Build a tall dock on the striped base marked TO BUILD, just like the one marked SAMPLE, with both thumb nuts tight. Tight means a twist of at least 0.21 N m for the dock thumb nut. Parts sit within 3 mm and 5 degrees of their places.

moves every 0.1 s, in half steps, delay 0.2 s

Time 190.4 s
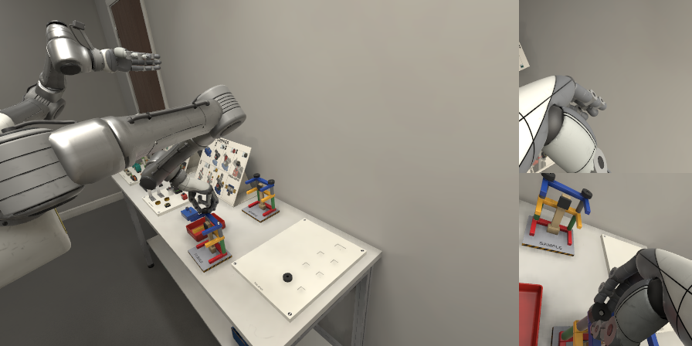C525 R435631459500600500599500514019t516532634i527568635m507567635r489547560e470534412 L409499487599511511512488401104t509510633i525388635m506387635r489387631e297528495

Rt503538483
Rt503532487i496485495m499486494
Rt501514496i498494498m499494498
Rt500499500i501500500m499500500
Ri501500500m500501500
Ri500501500
Rt500500499m501500500
Rt500499500i500502500m500502500
Rt499494500i500506500m500506500r500499502
Rt499492500i499508500m499509499r500498505
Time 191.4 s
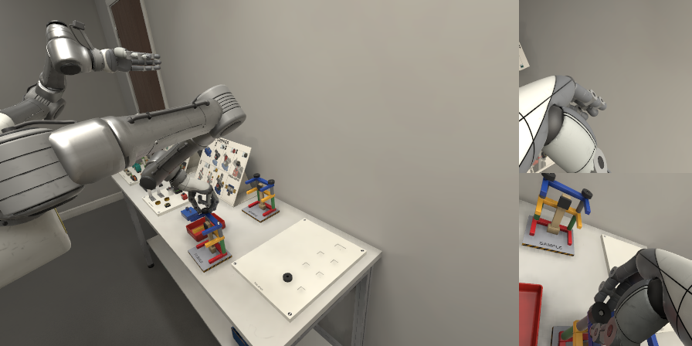C525 R435631459500600500599500514024t515530634i527571635m507569635r489547560e470533412 L409499487599511511512488401104t509510633i525388635m507387635r489387631e297528495

R501498496t499495500i499505500m500506500r500499506
Rt500499500i499501500m500502500r500499506
R500498497500488500500r500499505
R500498500500472500500r500498504
R500498500500444500500r500499503
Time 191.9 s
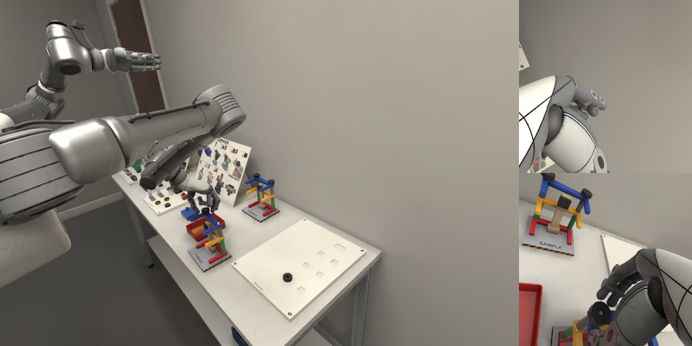C525 R435631459500600500599500514038t514523634i526578635m507578635r489545567e470533411 L409499487599510511512488401104t509510633i525388635m507387635r489387631e297528495

R500498497501418501500e535474470
R501498496501406501500
R501498496501402501500e554476449
R503498497501400501500e551476446
R503498497501400501500
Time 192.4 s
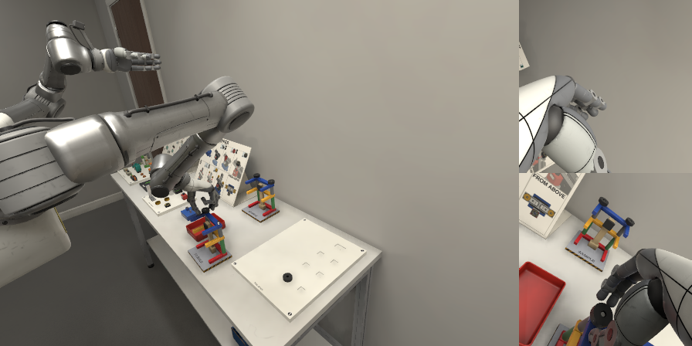C525 R435630460501600499577500564037t514524634i526577635m507577635r489543571e476528406 L409499487599510511512488401104t509510633i525388635m507387635r489387631e297528495

R501498499500400503500e549482442
R501500499500402503500
R503498497500432503500
R501498496500472503500
R500498497
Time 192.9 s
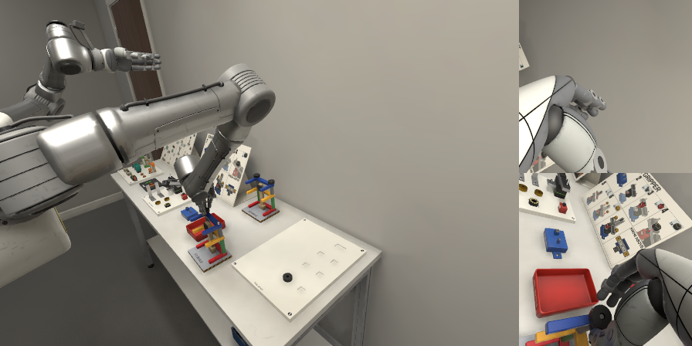C525 R435630461502600500497500600037t514524634i526577635m507577635r489544571e488523393 L409499487599510511512488401104t509510633i525388635m507387635r489387631e297528495

hold
hold
hold
hold
R501498499
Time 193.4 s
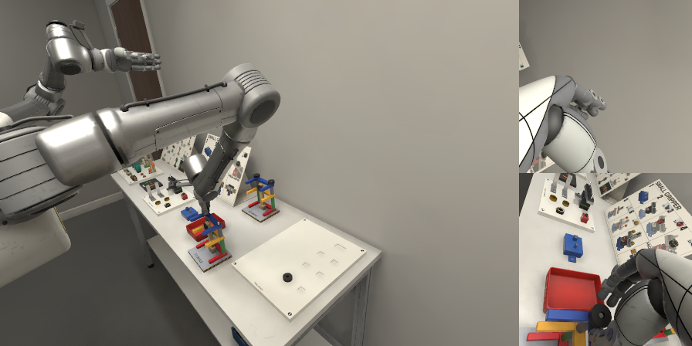C525 R435631460500600500485500599037t514524634i526577635m507577635r489544571e490523391 L409499487599511511512488401104t509510633i525388635m507387635r489387631e297528495

hold
R501498499
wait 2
R500498497500498500500
R500498497500494500500
R500498497500484500500
R500498497500470500500
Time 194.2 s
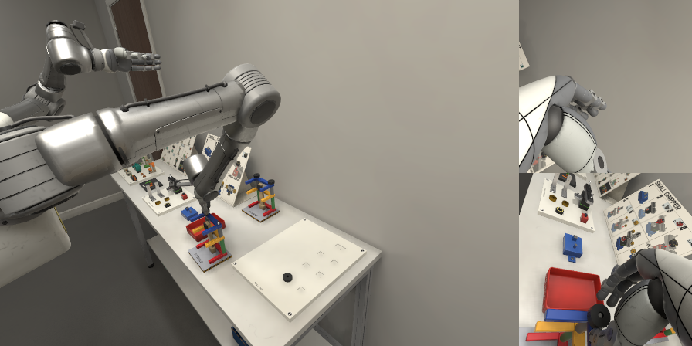C525 R435631461500600500485500599037t514524634i526577635m507577635r489544571e490523391 L409499487599511511512488401104t509510633i525388635m507387635r489387631e297528495

R500498497501450501500
R501498499501438501500
R503498497500456500500
hold
hold
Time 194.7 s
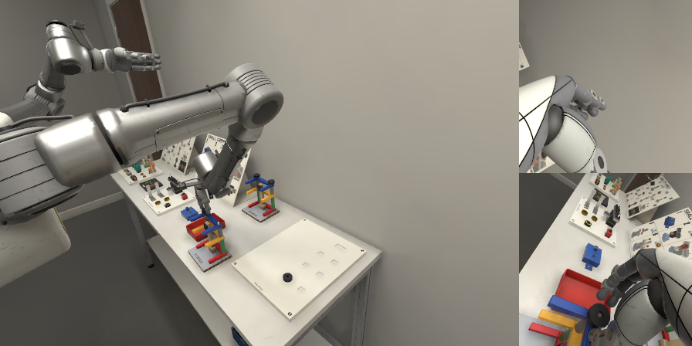C525 R435630461500600500453500588037t514524634i526577635m507577635r489544571e491523389 L409499487599511511512488401104t509510633i525388635m507387635r489387631e297528495

hold
hold
hold
R498500496
hold
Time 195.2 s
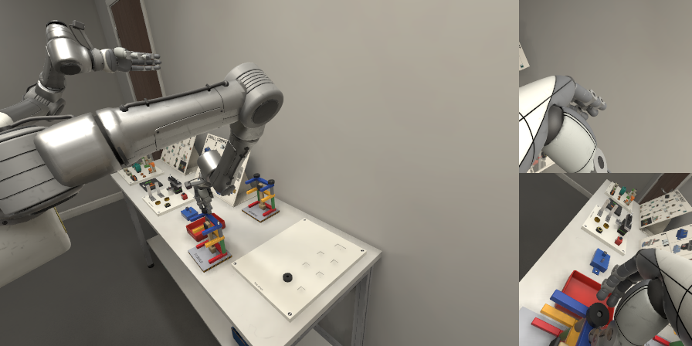C525 R435630461501600500446500584037t514524634i526577635m507577635r489544571e491522389 L409499487599510511512488401104t509510633i525388635m507387635r489387631e297528495

R497498497
hold
hold
Rt500501500i500499500m500499500
Rt501504500i500496500m500495500
Ri500496500
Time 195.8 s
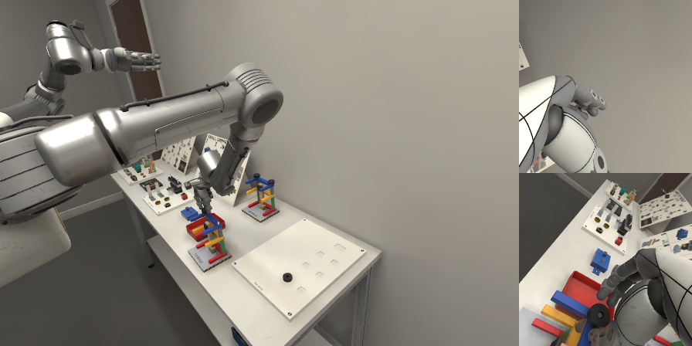C525 R435630461500600500446500584037t514524634i526577635m507577635r489544571e491522389 L409499487599511511512488401104t509510633i525388635m507387635r489387631e297528495

Rt501503500i500496500m500495500
R498498496t500503500i500496500m500495500
Rt500498500i500496500m500495500
R500498497i500495500m500495500
Ri500495500m499500500
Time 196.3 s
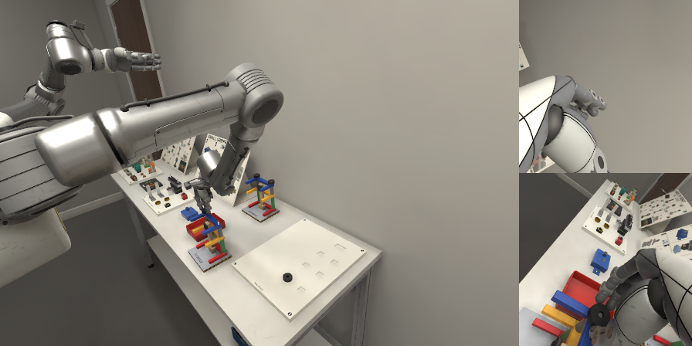C525 R435630460500600500446500584027t515528634i526571635m507570635r489544571e491522389 L409499487599511511512488401104t509510633i525388635m506387635r489387631e297528495

Rt500501500i499500500m499499500
Rt501515497i499494498m499493497r500500499
Rt503530491i498487495m500486494r500500497
Rt503532489i498484494m500485493
Rt502525492i498487495m500489495r500500497
R500498497500504500500t502527491i497485495m499487494r500500497
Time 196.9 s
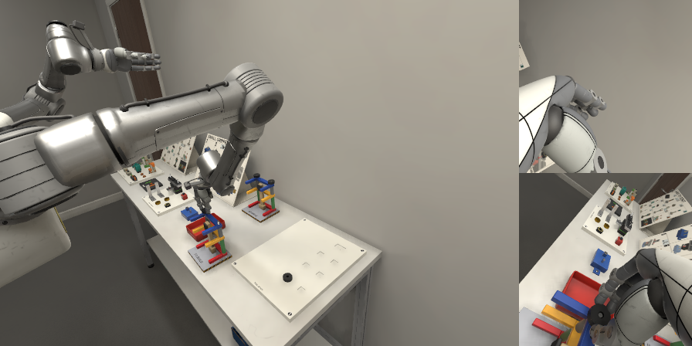C525 R435630461500600500446500584021t515529633i526568635m506566635r489544570e491522389 L409499487599511511512488401104t509510633i525388635m507387635r489387631e297528495

R500498497500512500500t503531488i496483494m499485493r500500497
R500500497500522500500t504534486i496482493m499483492r500500497
R500500497500532500500t503529490i497484495m499486494r500501497e495500506
R500500497500536500500t503532487i497482493m499485493r500501497
R498502496500534500500t504536485i497480492m499484492r500501497
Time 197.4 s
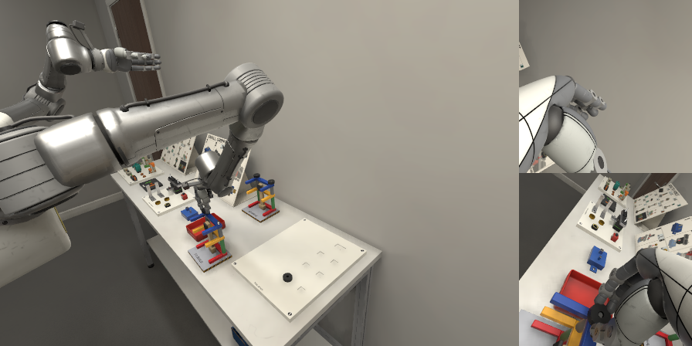C525 R435631461500600500454500589020t515530633i526567635m507565634r489544565e491523389 L409499487599510511512488401104t509510633i525388635m507387635r489387631e297528495

R497502494500520500500t504536485m499485493
R496500496500508500500t504536485r500501498
Rt504536485
Rt504536485m499486493r500502499
R496502496500504500500t504536485
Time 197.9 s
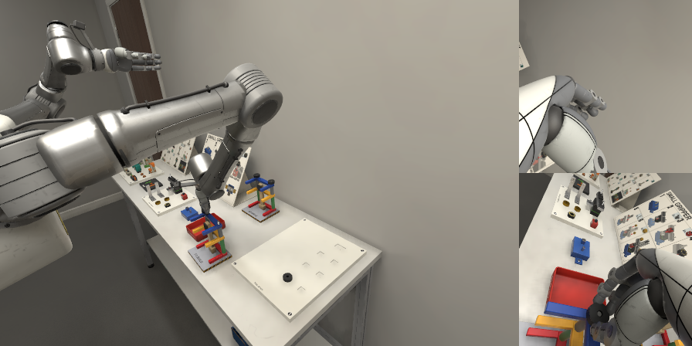C525 R436631461500600500474500597018t515531633i528566635m507563634r489545561e490523390 L409499487599511511512488401104t509510633i525388635m506387635r489387631e297528495

R496502496500526500500t504536485e489506515
R494500495500546500500t504536485
R493500496500536500500t504536485
Rt504536485
Rt504536485
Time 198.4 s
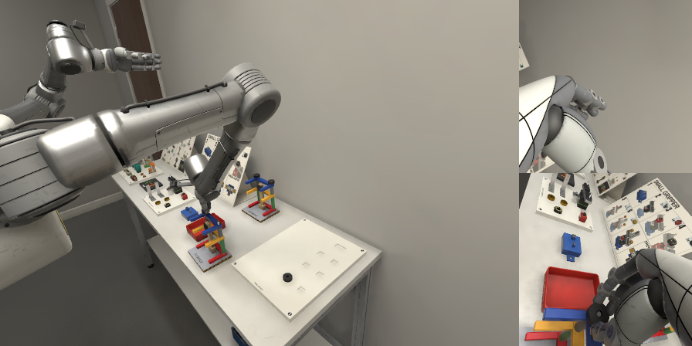C525 R436631461500600500491500600018t515531633i528566635m507563634r489547560e489523391 L409499487599511511512488401104t509510633i525388635m506387635r489387631e297528495

Rt504536485
R494502497500506500500t504536485
R494502497500526500500t505536485
R494500497500544500500t505536485m499487494e484508523
R494500497500536500500t505536485
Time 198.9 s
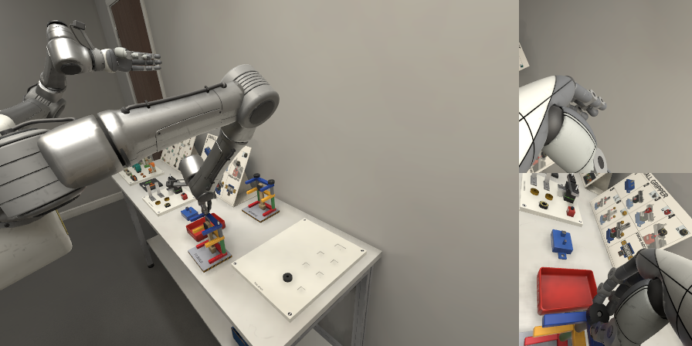C525 R436631460500600500500500600018t515530634i528566635m507563634r489547560e489523392 L409499487599511511512488401104t509510633i525388635m507387635r489387631e297528495

Rt505536484
Rt505537484m498486493
Rt505537484
R493502499500504500500t505537484
R493500499500518500500t505536484
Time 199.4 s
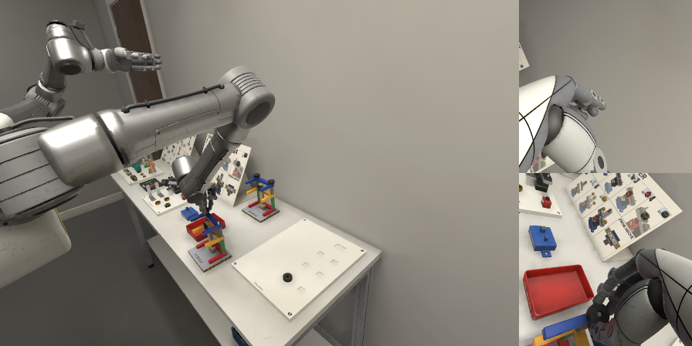C525 R436631460500600500519500598018t515530634i528566635m507564634r489547560e487524395 L409499487599511511512488401104t509510633i525388635m507387635r489387631e297528495

R493500499500530500500t505536485
R493500499501524501500t505536485i494480492m500487494
Rt505535485i493478491m500491495
Rt505534485m500491496
Rt505534485
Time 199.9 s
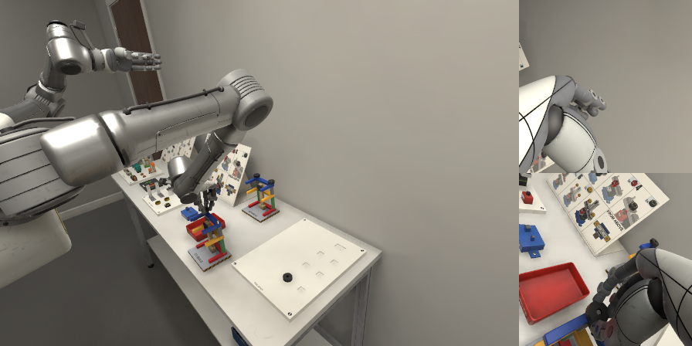C525 R436631460500600500533500595016t516532633i528568635m506560633r489547560e485525396 L409499487599511511512488401104t509510633i525388635m507387635r489387631e297528495

Rt503526491i497482493m500494497
Rt501509498i500494498m500498499
R492498500t500500499i501500500m500501500
R492496500t500500499i500501500
Rt500500499m500501500e492492509
R494494500i500501500m500501500
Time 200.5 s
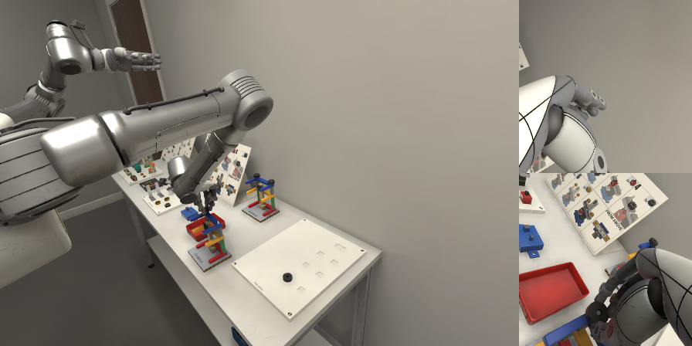C525 R436631460500600500533500594018t515530633i526569635m505561633r489547560e485526396 L409499487599511511512488401104t509510633i525388635m507387635r489387631e297528495

R496492499t500499500i500503500m500503500
R496484499t499495501i500507500m501511501r500499503
R499474499t499493501i500507500m501516501r500497506
R508458491500496500500i500504500m502515501r500497507
R523448483500490500500t500499501m501506501r500498507
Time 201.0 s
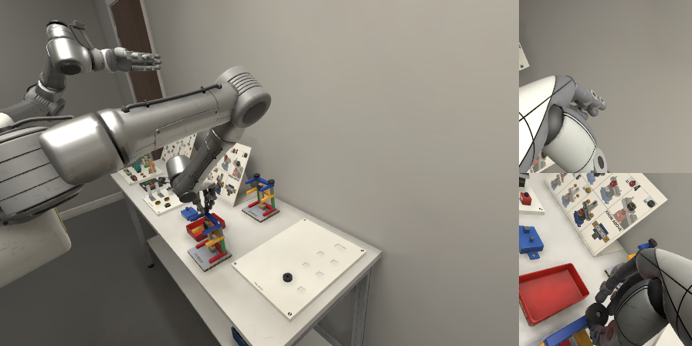C525 R435629460500600500533500594027t515527633i526574636m505566634r489547561e485523397 L409499487599511511512488401104t509510633i525388635m507387635r489387631e297528495

R554466467500482500500t500501500r500499505e538464440
R578494452500474500500m500498500e554484416
R591512444499468501500t500501500r500500502e565512395
R593514444499468501500e563526385
R592514446500468500500e550516394
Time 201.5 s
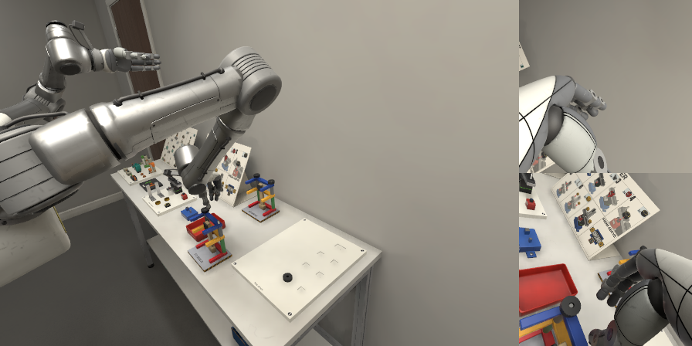C525 R445621455501600501521499598039t514523634i526578636m507579635r489543570e492515385 L408499487599510511512488401104t509510633i525388635m507387635r489387631e297528495

R592514446500468500500
R589514446500468500500
R589514446499470501500
R589512446499470501500
R591512447500470500500
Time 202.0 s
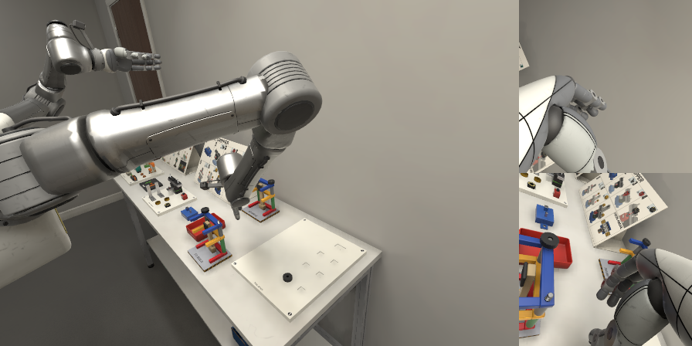C525 R469625441501600500492500600038t514524634i526578636m507578635r489543571e505519357 L409499487599511511512488401104t509510633i525388635m506387635r489387631e297528495

R591514447500468500500
R589516449499468501500
R587524449499470501500e507536463
R581536452500472500500e506546476
R571556457500476500500e505560491
